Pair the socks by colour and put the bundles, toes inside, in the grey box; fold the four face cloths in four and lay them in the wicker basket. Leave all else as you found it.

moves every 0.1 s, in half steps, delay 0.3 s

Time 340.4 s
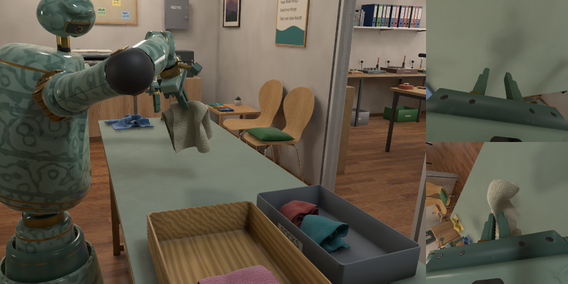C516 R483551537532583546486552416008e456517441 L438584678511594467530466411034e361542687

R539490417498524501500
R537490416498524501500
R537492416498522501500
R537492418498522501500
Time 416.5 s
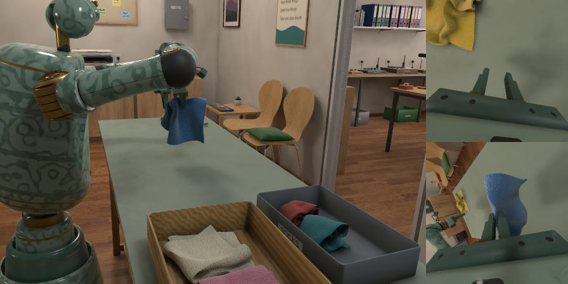C516 R477556585515579560511559420008e476516477 L446586704511599511532507405035e369545686

R527488418494518500500
R528488417494518500500
R527490415494518500500
R528492417494518500500
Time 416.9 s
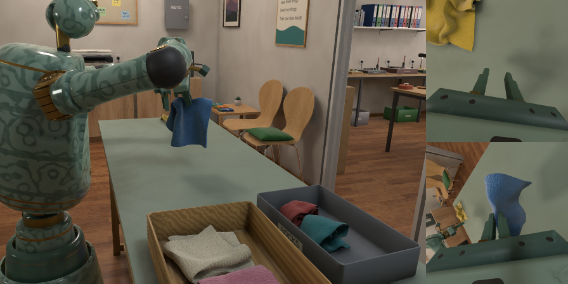C516 R483553567523580555501557418008e471515462 L446586704511599511532507405035e369545686

R528492417496518501500
R529492418497518500500
R532492418499520498500
R535494419497520500500
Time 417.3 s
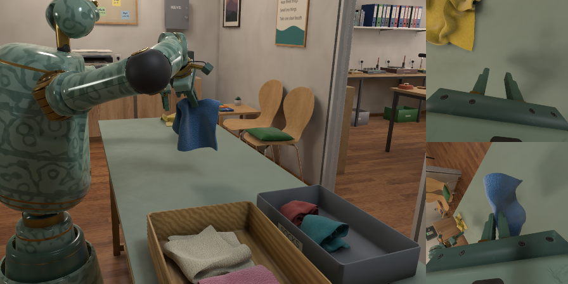C516 R489551549530581550491554416008e463517448 L446586704511599511532507405035e369545686

R536494420497518500500
R541492422499518498500
R541492422500520500500
R541492422500520500500
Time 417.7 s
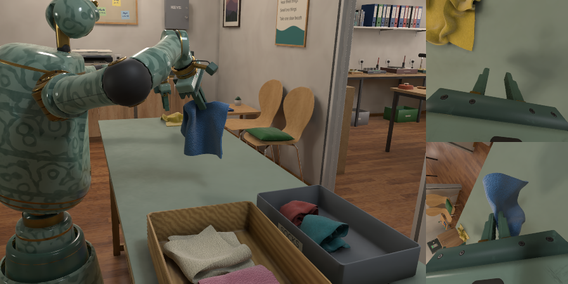C516 R496550531537582544480554418008e455522437 L446586704511599511532507405035e369545686

R542494423499520498500
R543494422497520500500
R543494422497518500500
R543494425499518498500
